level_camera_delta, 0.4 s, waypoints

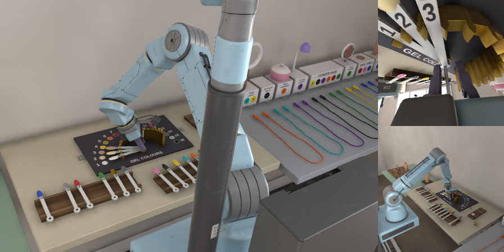R -86 842 1111, 46 88 7, -16 1 99, 26. Base. Camera 1679, 5 56 83, 100 -8 0

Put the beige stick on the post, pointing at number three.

R500498500501500501496 B500501500
